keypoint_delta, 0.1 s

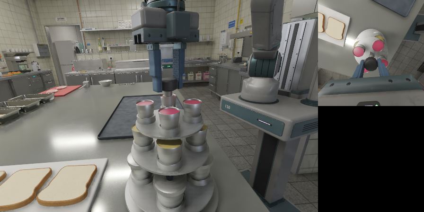R 15 59 295, 0 100 -1, 87 0 50, 36. Camera 1170, -2 33 94, 100 5 0

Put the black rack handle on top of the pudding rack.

R501500501528500527470500472
